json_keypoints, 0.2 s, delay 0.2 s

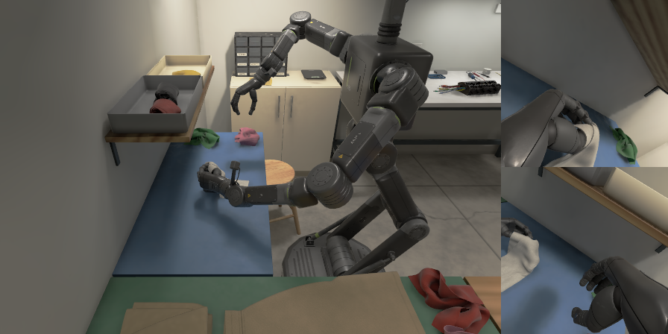R 448 -177 1022, 7 21 -97, 99 14 10, 37, tips 14 21 124, 21 73 125, 4 73 125, -13 73 122, -28 75 109. L 574 69 906, 10 -99 -12, -100 -10 0, 0, tips 16 -44 122, 21 -58 125, 4 -56 124, -13 -54 122, -27 -56 109. Base. Camera 430 1033 1538, -1 -84 -55, -100 1 0
{"right": {"points": [439.7, -202.2, 1138.5, 419.9, -180.6, 1018.7, 475.6, -172.7, 1024.3], "thumb": [14.4, 21.3, 124.1], "index": [21.0, 72.8, 125.2], "middle": [3.7, 73.0, 125.2], "ring": [-12.7, 73.5, 121.5], "little": [-27.7, 75.2, 109.1]}, "left": {"points": [562.8, 187.2, 920.0, 564.5, 67.6, 905.6, 584.4, 69.5, 905.7], "thumb": [16.0, -43.8, 121.8], "index": [21.2, -58.0, 124.7], "middle": [4.5, -56.0, 123.9], "ring": [-12.7, -53.8, 121.5], "little": [-27.3, -55.7, 109.1]}, "base": [0.0, 0.0, 0.000]}

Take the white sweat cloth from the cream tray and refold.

{"right": {"points": [439.3, -202.2, 1138.6, 419.5, -180.5, 1018.9, 475.4, -172.5, 1024.5], "thumb": [14.6, 21.0, 124.1], "index": [21.0, 72.5, 125.2], "middle": [3.7, 72.7, 125.2], "ring": [-12.7, 74.0, 121.5]}, "left": {"points": [601.2, 190.5, 887.9, 603.2, 71.0, 873.3, 623.1, 73.0, 873.3], "thumb": [16.8, -49.5, 119.6], "index": [20.7, -51.9, 122.6], "middle": [4.6, -54.4, 123.2], "ring": [-12.7, -54.4, 121.5], "little": [-27.2, -55.7, 109.1]}, "base": [0.1, 0.0, 0.000]}
